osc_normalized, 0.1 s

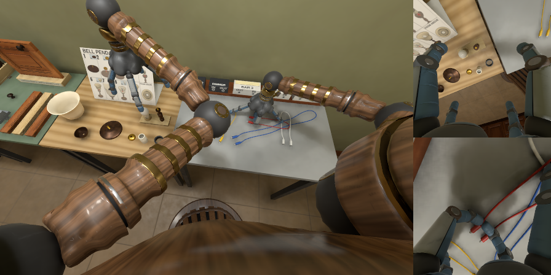R 599 -390 2, 1 2 -100, -93 38 0, 1, tips 0 -10 164, 147 0 157, 0 11 164, -146 0 158. L 657 166 287, 0 0 -100, 0 -100 0, 195, tips 0 110 179, 110 0 179, 0 -110 179, -110 0 179. Base. Camera 100 -15 800, 47 -8 -88, -18 -98 0

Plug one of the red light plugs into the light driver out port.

[0.000, -0.001, 0.007, 0.000, 0.000, 0.000, 1.00, 0.000, 0.018, -0.010, -0.019, 0.000, 0.015, 0.003, -0.024, -0.016, 0.018, 0.000, 0.015, 0.000, 0.000, 0.000, 0.000, 0.000, 0.000, -1.00, 0.000, 0.000, 0.000, 0.000, 0.000, 0.000, 0.000, 0.000, 0.000, 0.000, 0.000, 0.000, 0.000, 0.000, 0.000]
